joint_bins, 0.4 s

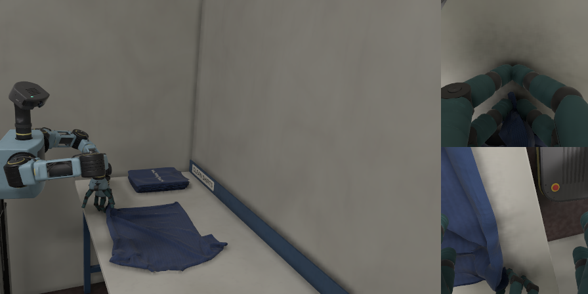R joints 101 16 -106 110 -84 75 98, 361 9 925, 0 0 -100, -99 12 0, 112, tips 18 -66 131, 19 66 131, -19 66 131, -19 -67 131. L joints 75 54 -100 118 -109 75 118, 384 182 817, 0 0 -100, 64 77 0, 0, tips 19 3 133, 19 -7 133, -19 -8 133, -19 8 133. Torso joints 692. Base. Camera 368 -1792 1750, 30 92 -27, 96 -28 9

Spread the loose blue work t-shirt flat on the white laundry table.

128 128 128 128 128 128 128 255 128 128 128 128 128 128 128 128 128 128 128 128 131 130 131 133 132 133 130 1 128 116 119 128 145 112 128 145 112 128 112 112 128 128 128 128
